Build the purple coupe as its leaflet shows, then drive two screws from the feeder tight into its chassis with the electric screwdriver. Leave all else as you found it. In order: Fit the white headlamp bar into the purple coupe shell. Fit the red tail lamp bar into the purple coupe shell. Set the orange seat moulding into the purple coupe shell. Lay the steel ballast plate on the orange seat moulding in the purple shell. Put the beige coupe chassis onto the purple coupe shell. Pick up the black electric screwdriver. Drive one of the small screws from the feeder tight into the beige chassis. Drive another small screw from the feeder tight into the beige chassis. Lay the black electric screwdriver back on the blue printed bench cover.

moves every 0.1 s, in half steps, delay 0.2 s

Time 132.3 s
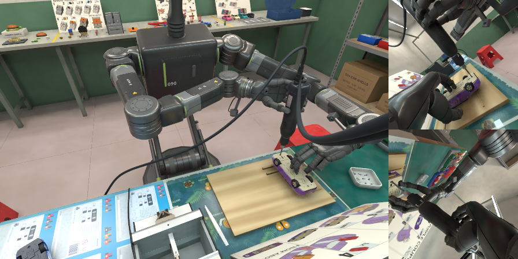C539 R571585372536494407593504536035t514521624i521571626m505571625r488570622l471570609e466585366 L583630357453587483583550525048t515484624i524422625m506422625r490460566l478461560e609601442

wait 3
R500500500
R500494500
R500488500 Lm499519496
R499482499t498536487
R499478499
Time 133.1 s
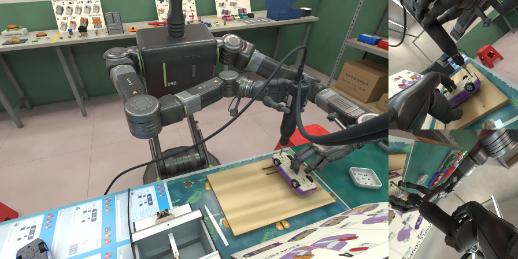C539 R571584372536495407593504536035t514521624i521571626m505571625r488570622l471569609e466585366 L583630357453586483583550526048t515484624i524422625m507422625r490460566l478461560e609601442

R499474501
R499476501
R499478501 Lm499519497
hold
hold
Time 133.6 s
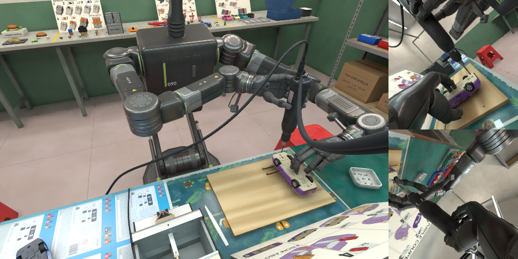C539 R571580372536495407593505536035t516521624i522571626m505571625r488570622l472569609e466582366 L583630357453587483583550525048t515484624i524422625m506422625r490460566l478461560e609601442

hold
Lm500519497
hold
R494492497e496490496
R477478492e480482489
R454466485e460478482 Lm499519497
R431460474500502500500e440474477 Lm499519497
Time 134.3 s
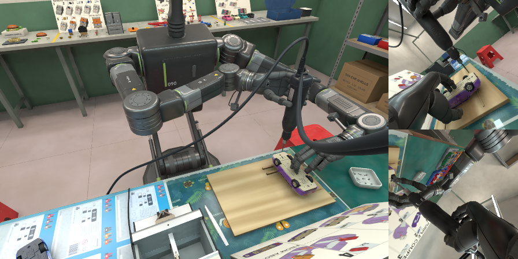C539 R570579372536495407593505536035t516521624i522571626m505571625r488570622l472569609e466581366 L583630357453586483583550525048t515484624i524422625m507422625r490460566l478461560e609601442

R415464465499506501500e427476476
R411470458499510501500e424480479 L499528504
R411478455500514503500e427486484
R409482454501516501500e425490487
R409482454500516500500e420488491
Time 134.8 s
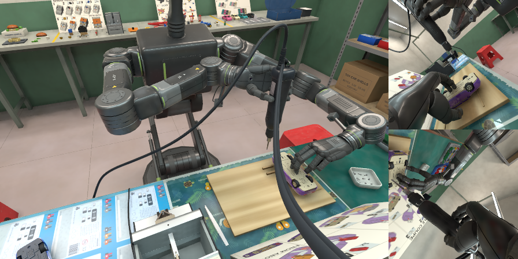C539 R553571365533495406594505533035t516521624i522571626m505571625r488570622l472569609e450576360 L583630357453587483583550526048t515484624i524422625m506422625r490460566l478461560e609601442

R408484452499514501500e414490496 Lm499518496
R409482454500514503500e415490500
R409484454500516503500r501496499l501496499e417490504
R412486454501516501500e415492509 Lm500517497
R413486449500516500500e413494514
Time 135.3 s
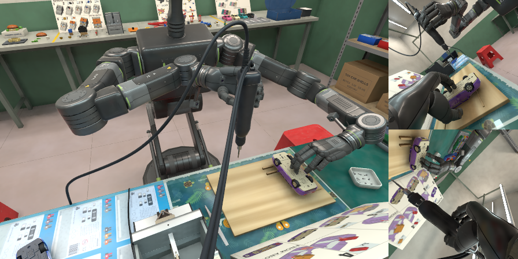C539 R529567352521495402598505520035t516521624i522571626m505571625r488570622l472569609e429574358 L583630357453587483583550525047t515484624i524422625m506422625r490460566l478461560e609601442

R415488448499514501500e413496520
R416492443500512503500m499491497l501497500e410500526 Lm500517498
R419496441501512501500e412504530 Lm500516498
R421500438500510500500e415506535
R424506435499510501500e421508538 Lm499516498
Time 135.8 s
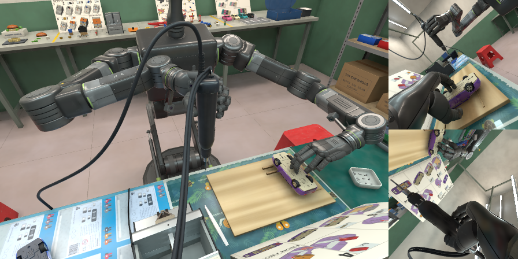C539 R508565340509496400599506509035t516521624i522571626m505571625r489570622l473569609e406573361 L583630357453587483583550526047t515484624i524422625m506422625r490460566l478461560e609601442

R425508430499510501500e428508539
R433506434500508500500
R449504449501506501500
R468502467
R484500482499502501500
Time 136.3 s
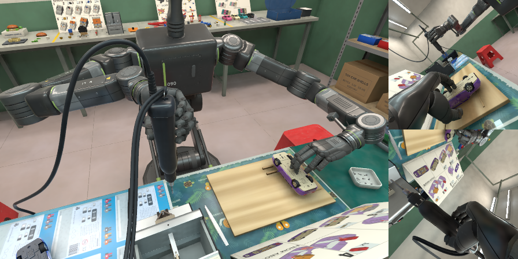C539 R486566321499496400600506499035t516521624i522571626m504571625r489570622l473569609e386575371 L583630357453587483583550526047t515484624i524422625m506422625r490460566l478461560e609601442

R493498493 Lm500515499
R499496499
hold
hold
hold
